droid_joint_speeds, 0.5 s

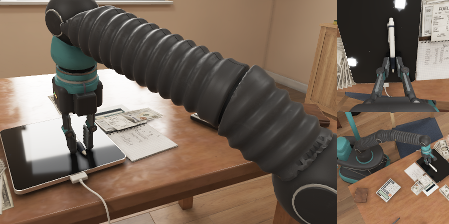R joints 10 35 39 -5 95 25, 720 -136 782, 17 -12 -98, -59 -81 0, 18. Torso joints 87. Camera 397 257 1054, 32 -86 -40, -93 -36 2

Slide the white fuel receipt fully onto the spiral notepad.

[0.15, 0.04, -0.23, 0.03, 0.13, -0.20, 0.40, 0.000]
